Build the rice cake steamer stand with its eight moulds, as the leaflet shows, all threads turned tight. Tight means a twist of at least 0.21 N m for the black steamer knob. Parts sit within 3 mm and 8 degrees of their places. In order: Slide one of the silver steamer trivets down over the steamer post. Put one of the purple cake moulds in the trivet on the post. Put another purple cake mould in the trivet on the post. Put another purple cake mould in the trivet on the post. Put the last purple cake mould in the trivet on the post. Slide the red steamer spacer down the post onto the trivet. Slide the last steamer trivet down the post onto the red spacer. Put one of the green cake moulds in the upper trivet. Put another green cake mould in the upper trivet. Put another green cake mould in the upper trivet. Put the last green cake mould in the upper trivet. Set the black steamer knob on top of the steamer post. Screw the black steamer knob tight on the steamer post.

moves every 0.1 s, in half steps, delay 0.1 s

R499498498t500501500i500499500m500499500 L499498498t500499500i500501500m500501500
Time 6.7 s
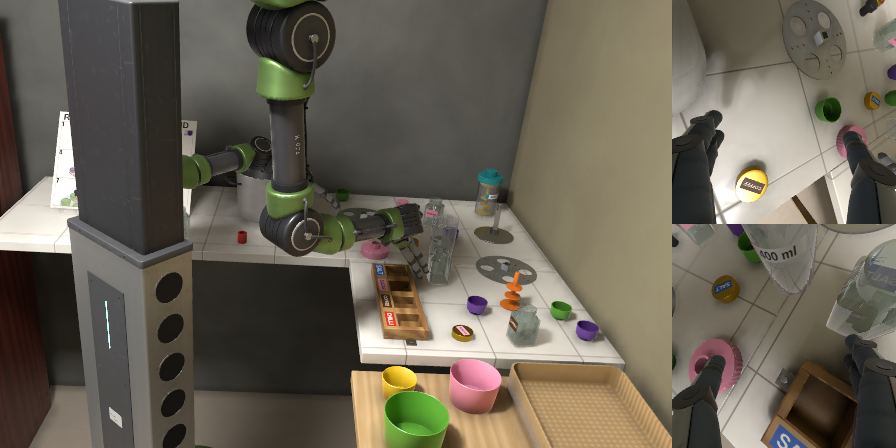C524 R560693628533583545561518423126t500425646i512574647m488574647e487634535 L496683676545586525587464466126t500575645i512426647m488426647e399634603

R500484500502498499500t500509500i500491500m500491500 L502486495502504499500t500491500i500509500m500509500
R501460502505494497500t500512500i500488500m500488500 L507464487505512497500t500488500i500512500m500512500
R502430504510490497500t500511500i500489500m500489500 L513438478510522493500t500489500i500511500m500511500
R502402504512486496500t500510499i500490499m500490499 L519414466513532491500t500489500i500511500m500511500
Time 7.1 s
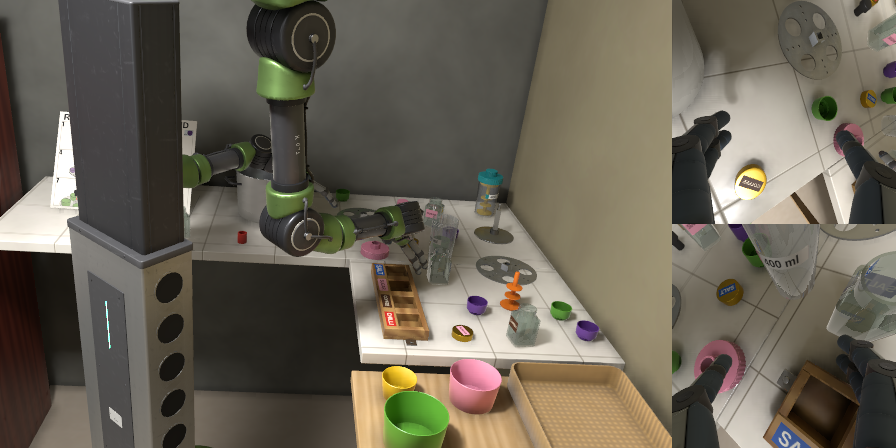C524 R561688629533581548563519424109t500436646i512562647m488562647e487634535 L497679675547585524585464461110t500564646i512437647m488437647e398634603

R499376498514482493500t500511500i500489500m500489500 L520392454519542488500t500489500i500511500m500511500
R495354494515478490500t500511500i500489500m500489500 L516374443523550488500t500489500i500511500m500511500
R488342484515474486500t500512500i500488500m500488500 L509360433530554488500t500489500i500511500m500511500
R481334476514472484500t500511500i500489500m500489500 L503354425532558488500t500489500i500511500m500511500
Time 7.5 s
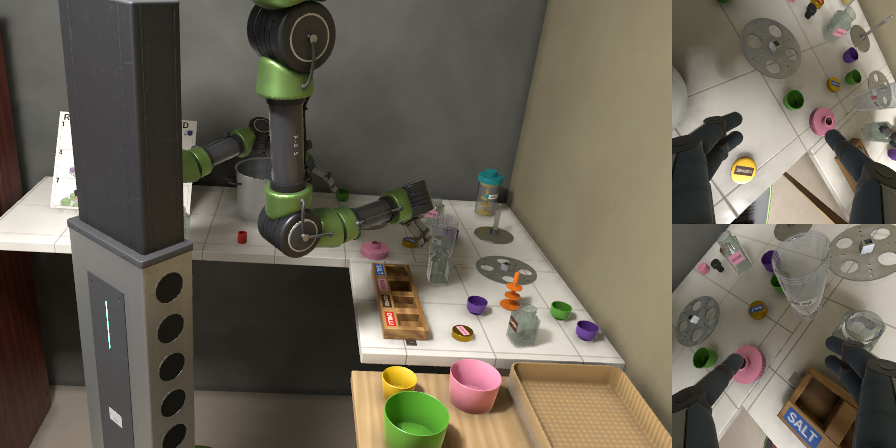C524 R560667629531576558571522433084t500449646i512550647m488550647e486634534 L500660667558579521570465438085t500551646i512450647m488450647e398634603

R471334465511470481500t500511500i500489500m500489500 L492354417534560488500t500489500i500511500m500511500
R464336455509470478500t500504500i500497500m500497500 L481356413537562488500t500498500i500502500m500502500
R455344446506470477500t500514498i500489499m500489499 L471366410539562489500t500487498i500510499m500510499
R451356442504472476500t500502500i500498500m500498500 L463376411539560489500t500498500i500502500m500502500
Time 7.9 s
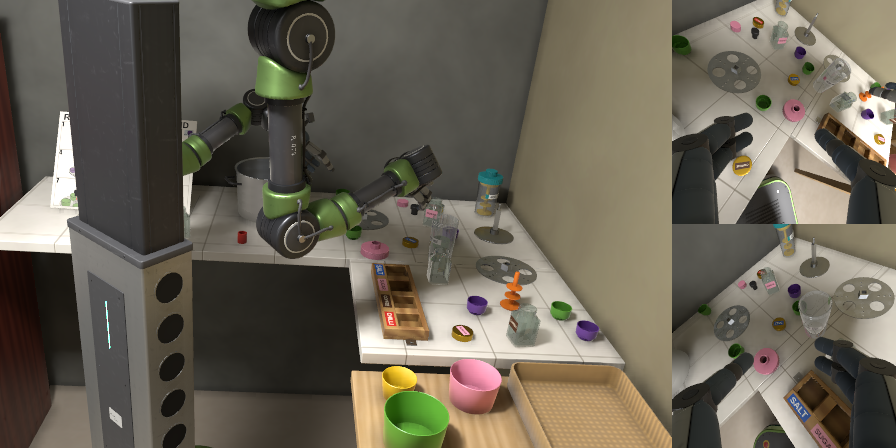C524 R556641623529569567583516447064t500459646i512540647m488540647e485634533 L499637654568571515544477413067t500542646i512458647m488458647e397634602

R450376440501476475500t500512498i500490499m500490499 L459394418538554490500t500487498i500511499m500511499
R452396444499478476500t500497500i500501500m500501500 L459412427532546493500t500501500i500501500m500501500
R457420450496482479500t500497500 L463432440529538495500
R464438460496486484500 L468448453523530497500t500505501i500497500m500497500
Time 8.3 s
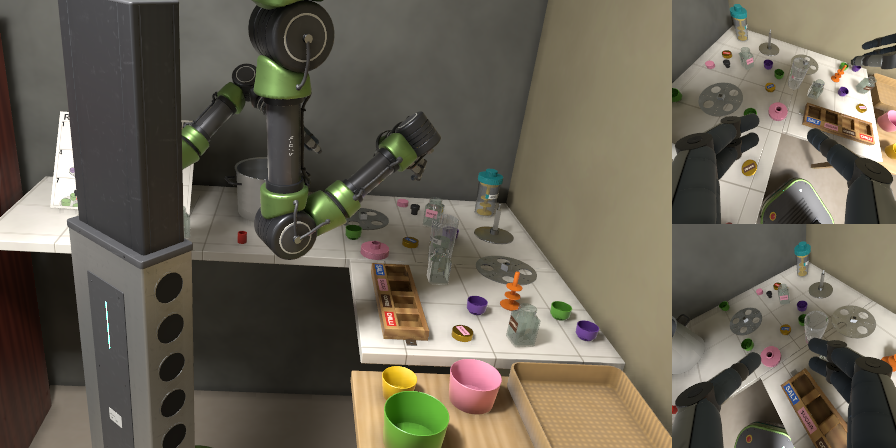C524 R548623614529565570591505458056t500463645i512536646m488536646e484634532 L493622641575566510518494402055t500536645i512464646m488464646e397634602

R475460472 L478466469514520497500
R485478483499496494500
L494492492
R496496497
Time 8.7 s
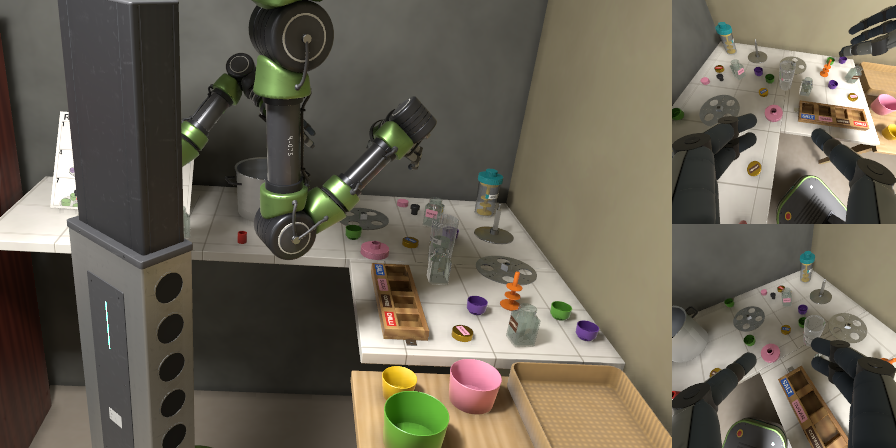C524 R545618610530564571592500461060t500461645i512538646m488538646e484634532 L490618638576564507509500400060t500539646i512462646m488462646e397634602

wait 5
R496498497 L496498497
hold
hold
hold
R514514488496506502500
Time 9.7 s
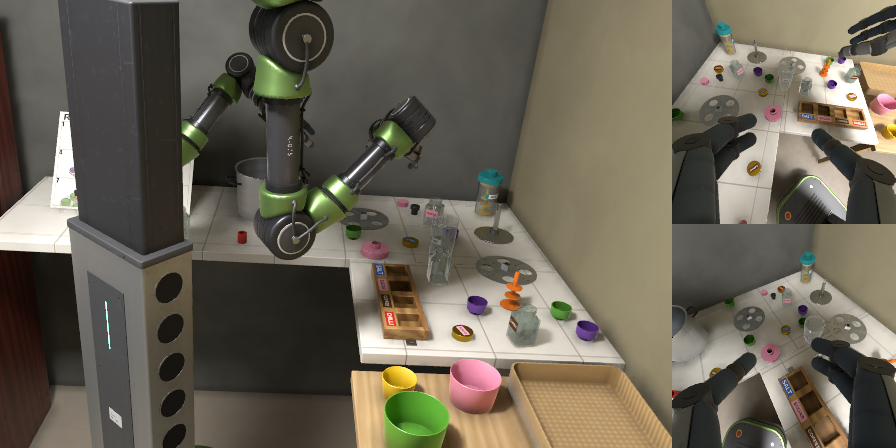C524 R545618610530564571592500461060t500461645i512538646m488538646e483634532 L490618637576564507509500400060t500539646i512462646m488462646e397634602

R535532480495514503500
R560554468491524504500
R578570459489532505500
R595588448486540507500
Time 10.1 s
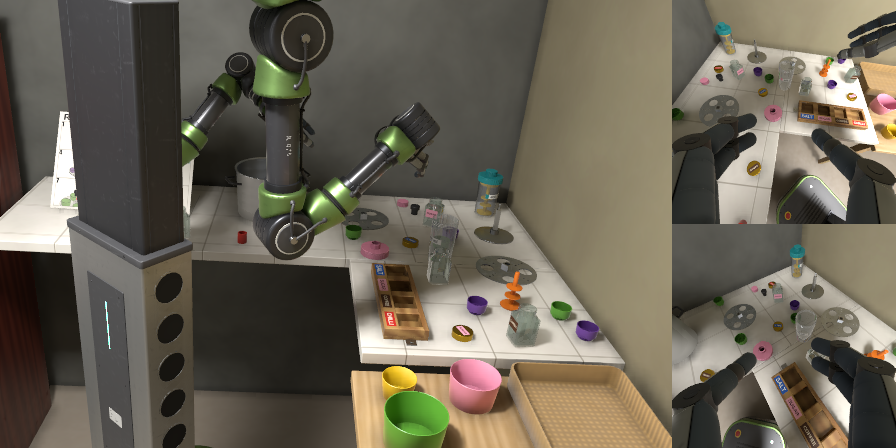C524 R553625606535567565588500452060t500461645i512538646m488538646e483634532 L490618637576564507509500400060t500539646i512462646m488462646e397634602

R607600442486546507500
R616608438485550510500
R621610438485550510500
R623612437484552512500
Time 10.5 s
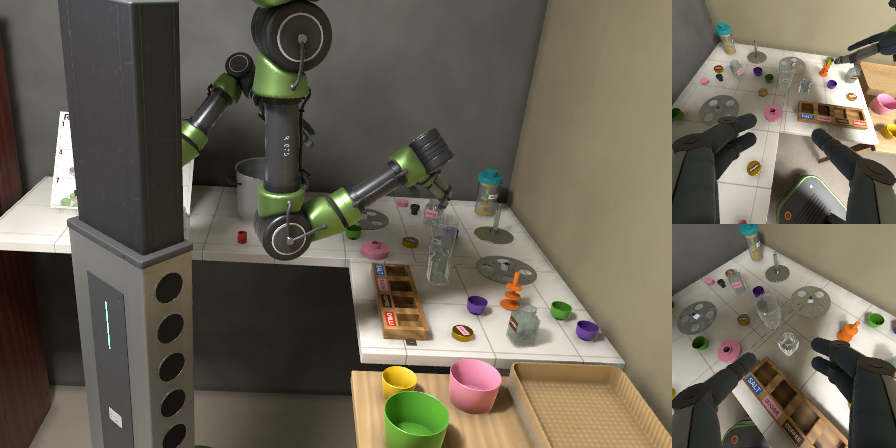C524 R571642597546574549573500432060t500461645i512538646m488538646e483634532 L490618637576564507509500400060t500539646i512462646m488462646e397634602

R624612436485552514500
R621608438487550513500
R614604441488548513500
R598596449490542512500
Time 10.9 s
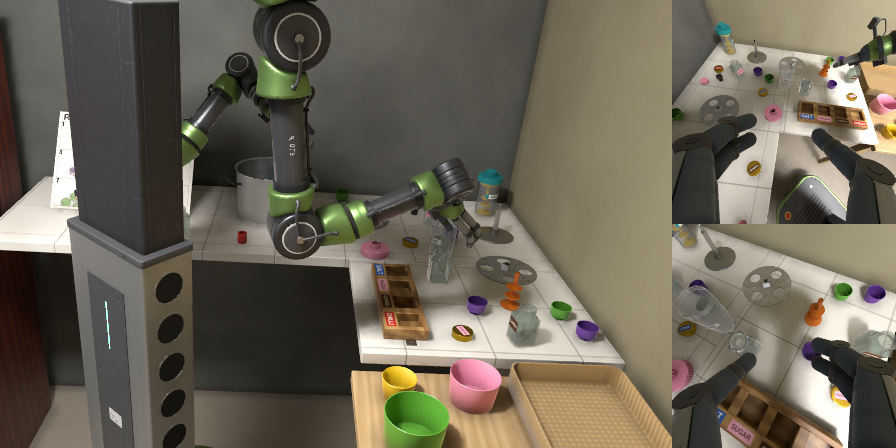C524 R591659587550581530552499415060t500461645i512538646m488538646e490633534 L490618637576564507509500400060t500539646i512462646m488462646e397634602

R578586459493534508500
R549574473496522504500
R526560485
R508540494498506501500
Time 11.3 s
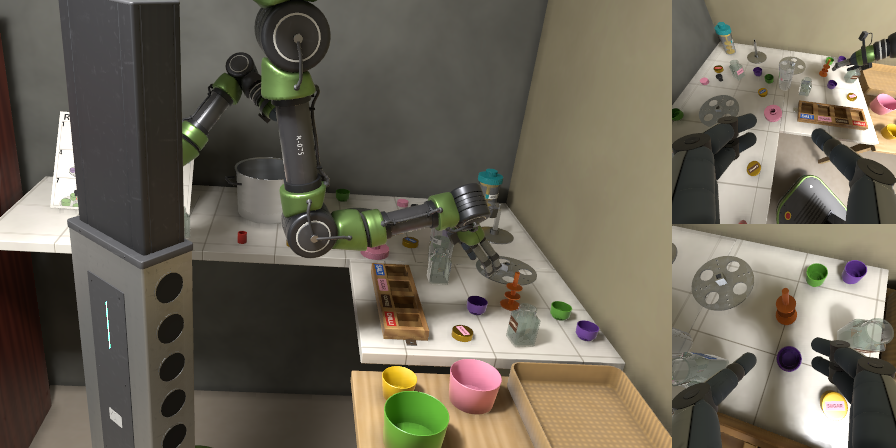C524 R601673582550584520539498408060t500461645i512538646m488538646e496633534 L490618637576564507509500400060t500539646i512462646m488462646e397634602

hold
hold
hold
hold
hold
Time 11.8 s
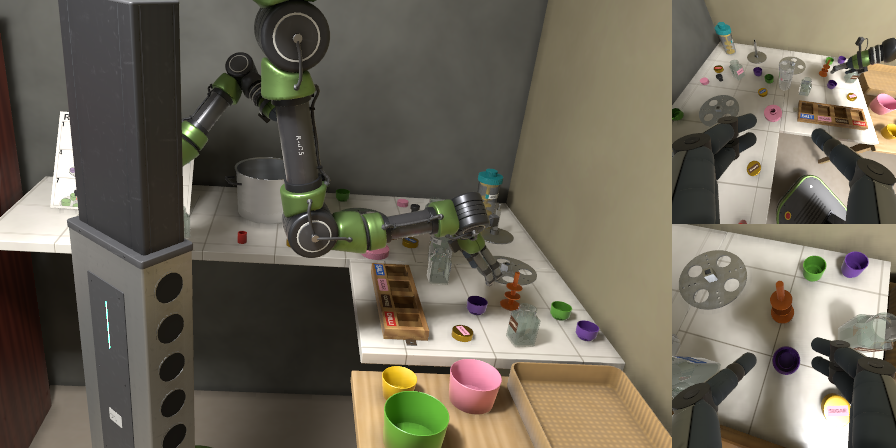C524 R601675581551584519538498407060t500461645i512538646m488538646e496633535 L490618637576564507509500400060t500539646i512462646m488462646e397634602

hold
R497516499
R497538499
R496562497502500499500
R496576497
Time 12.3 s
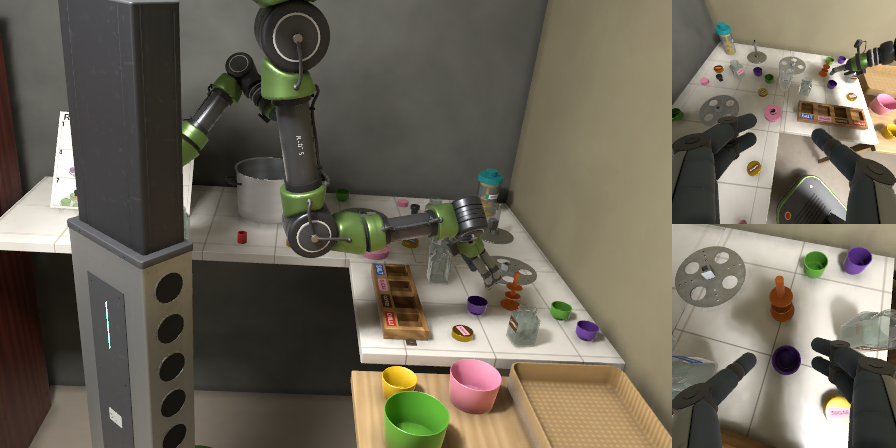C524 R601680581551584519538498407060t500461645i512538646m488538646e496633534 L490618637576564507509500400060t500539646i512462646m488462646e397634602

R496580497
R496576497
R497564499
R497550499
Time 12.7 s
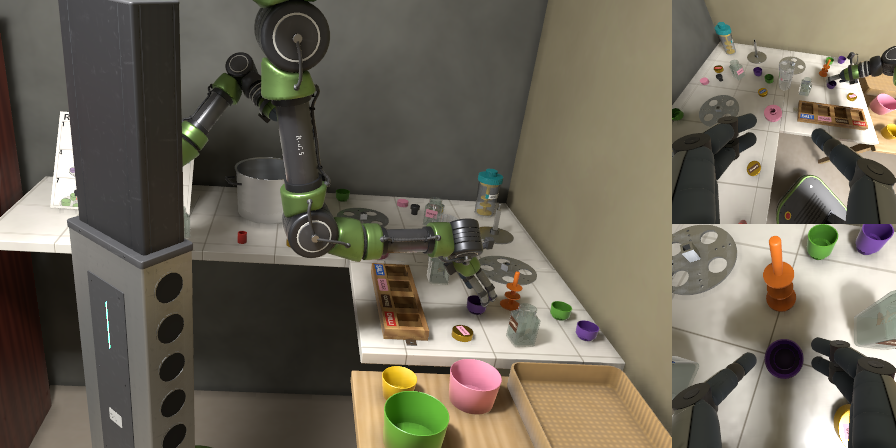C524 R601692581551584520538499407060t500461645i512538646m488538646e496633535 L490618637576564507509500400060t500539646i512462646m488462646e397634602

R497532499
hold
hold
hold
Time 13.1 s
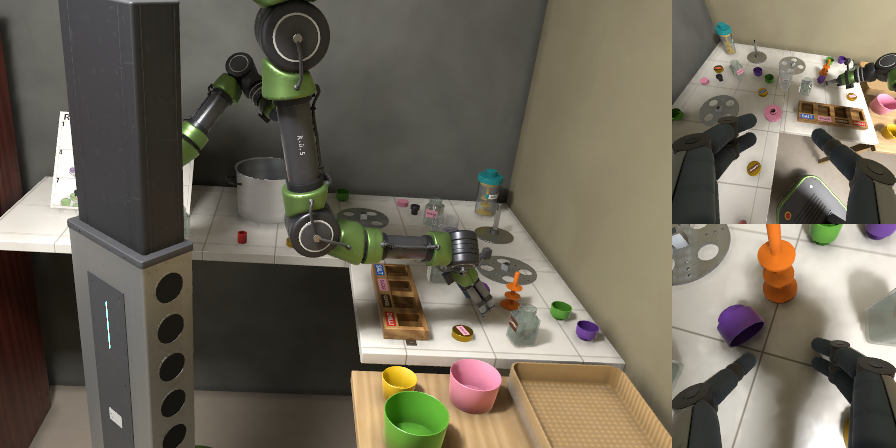C524 R601697581551584520538499407060t500461645i512538646m488538646e497633535 L490618637576564507509500400060t500539646i512462646m488462646e397634602

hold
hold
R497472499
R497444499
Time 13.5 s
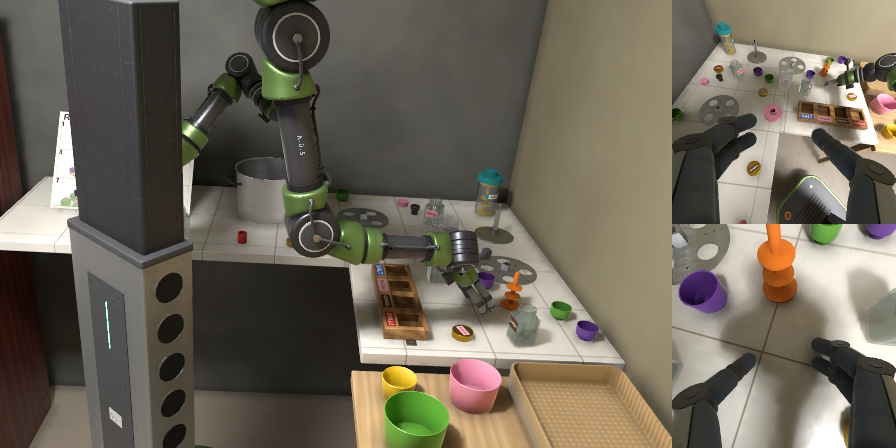C524 R601696581551584520538499407060t500461645i512538646m488538646e497633535 L490618637576564507509500400060t500539646i512462646m488462646e397634602

R497412499
R497392499
R497384499
R497394499
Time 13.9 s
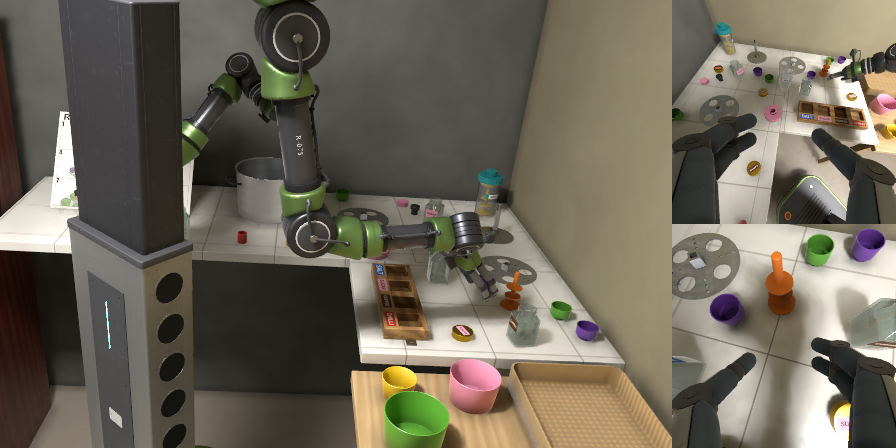C524 R601681581551584520538499407060t500461645i512538646m488538646e495633534 L490618637576564507509500400060t500539646i512462646m488462646e397634602

R497436499
R497482499
R497508499
hold
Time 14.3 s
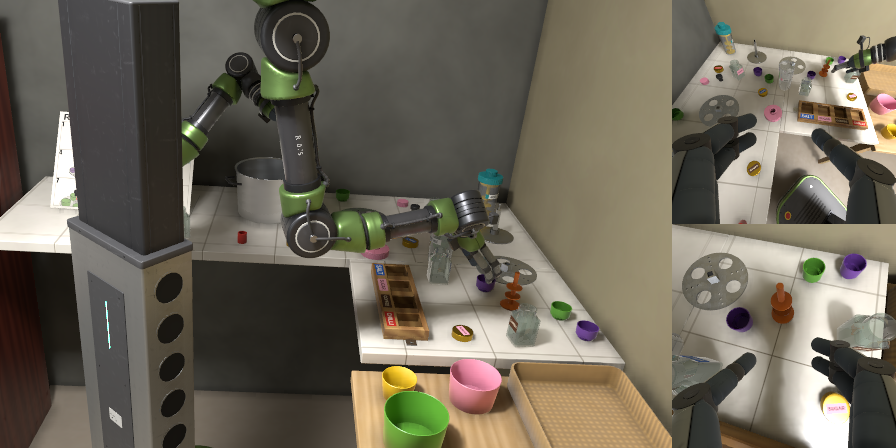C524 R601675581551584520538499407060t500461645i512538646m488538646e495633534 L490618637576564507509500400060t500539646i512462646m488462646e397634602

hold
hold
hold
R505496520500508500500
R515494544500516500500
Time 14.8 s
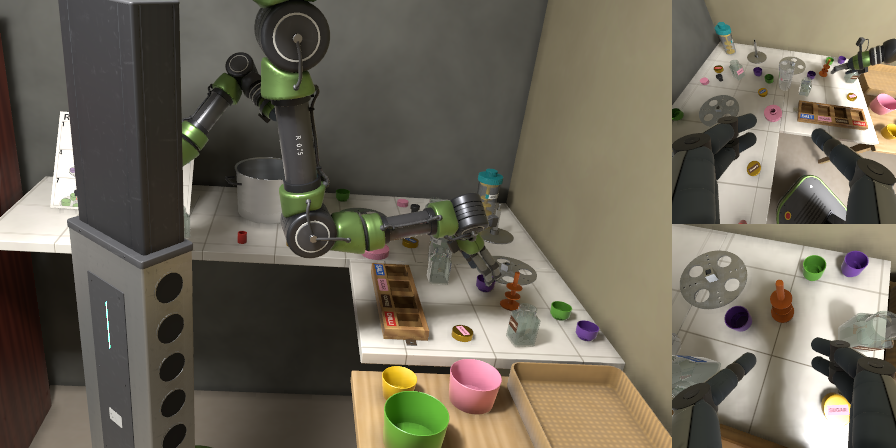C524 R601675581551584520538499407060t500461645i512538646m488538646e495633534 L490618637576564507509500400060t500539646i512462646m488462646e397634602

R527492572498526501500
R534492590497534499500
R540490607499540498500
R542490615501542497500
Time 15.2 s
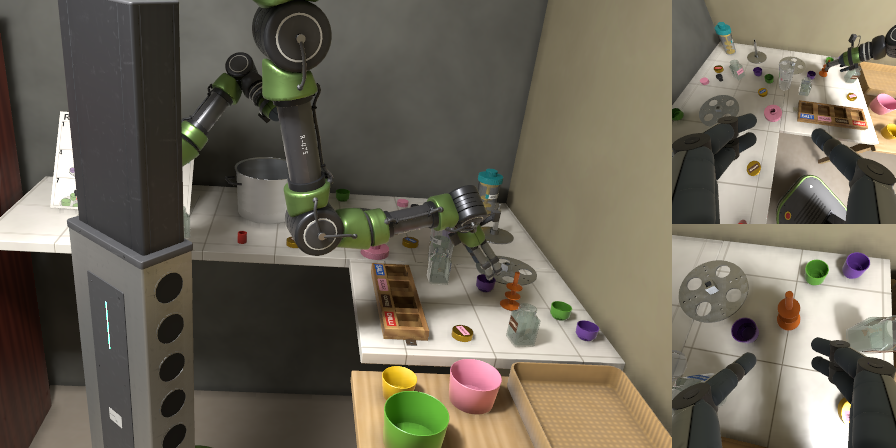C524 R605675592553584511524498403060t500461645i512538646m488538646e501632539 L490618637576564507509500400060t500539646i512462646m488462646e397634602

R539496606502540499500
R531508589502534499500
R520522559
R509532531502512499500
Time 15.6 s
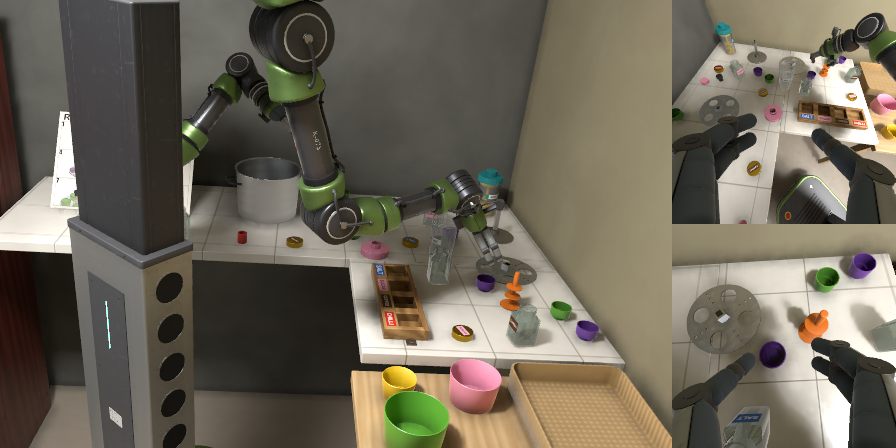C524 R612675608554584500503498400060t500461645i512538646m488538646e508629547 L490618638576564507509500400060t500539646i512462646m488462646e397634602

R501526511
R499514503
hold
hold
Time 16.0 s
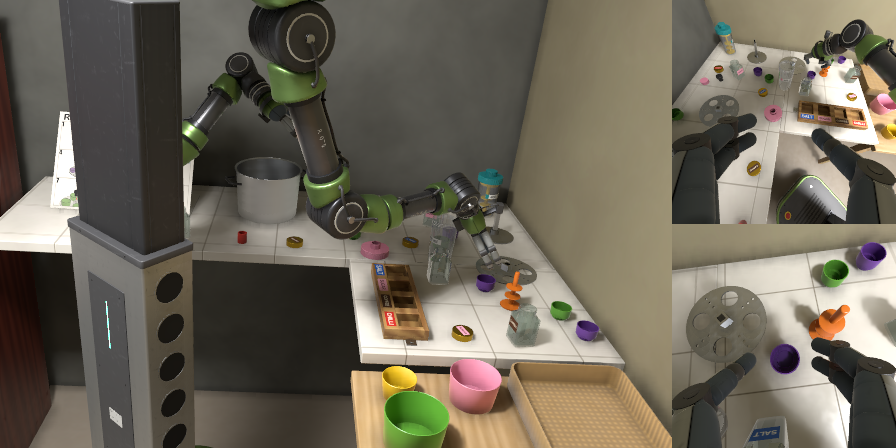C524 R613679610554584498500498400060t500461645i512538646m488538646e509628548 L490618637576564507509500400060t500539646i512462646m488462646e397634602

hold
R498524501
R498548501
R498572501
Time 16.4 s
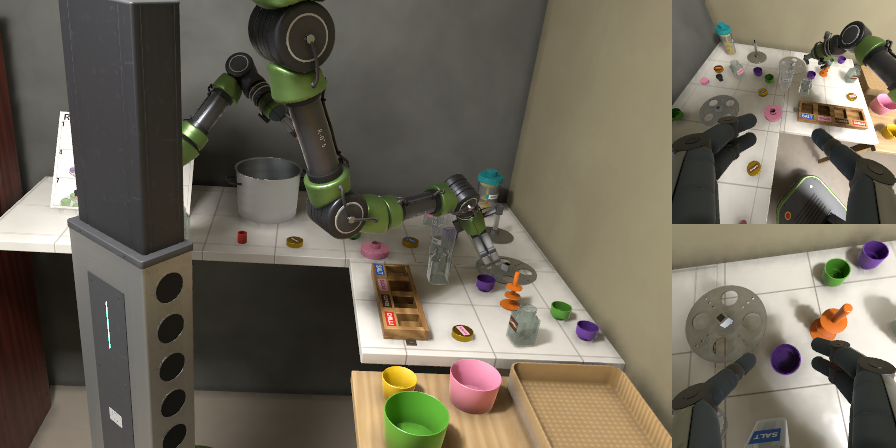C524 R613682611554584498500498400060t500461645i512538646m488538646e509628548 L490618637576564507509500400060t500539646i512462646m488462646e397634602

R500580500499500498500
R500576500
R498562501
R498538501
